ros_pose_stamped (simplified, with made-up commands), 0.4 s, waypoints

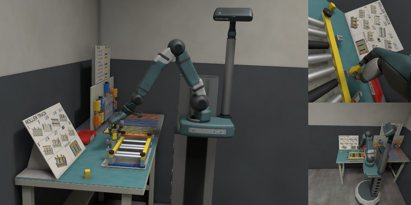R 176 -471 102, -19 -14 -97, 51 -86 3, 9, tips 16 30 124, 16 63 126, 7 45 63. Base. Camera 1887 -149 628, -98 -6 -19, -7 100 4
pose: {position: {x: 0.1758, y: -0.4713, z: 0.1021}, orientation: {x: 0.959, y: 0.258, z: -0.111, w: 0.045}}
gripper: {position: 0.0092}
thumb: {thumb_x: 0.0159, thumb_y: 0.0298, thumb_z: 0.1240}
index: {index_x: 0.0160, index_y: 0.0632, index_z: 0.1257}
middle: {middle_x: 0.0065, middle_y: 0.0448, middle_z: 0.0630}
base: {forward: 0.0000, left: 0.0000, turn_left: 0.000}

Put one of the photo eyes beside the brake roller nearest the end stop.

pose: {position: {x: 0.1756, y: -0.4717, z: 0.0959}, orientation: {x: 0.958, y: 0.259, z: -0.110, w: 0.045}}
gripper: {position: 0.0000}
thumb: {thumb_x: 0.0165, thumb_y: 0.0447, thumb_z: 0.1202}
index: {index_x: 0.0172, index_y: 0.0480, index_z: 0.1210}
middle: {middle_x: 0.0065, middle_y: 0.0449, middle_z: 0.0630}
base: {forward: -0.0001, left: 0.0000, turn_left: 0.001}
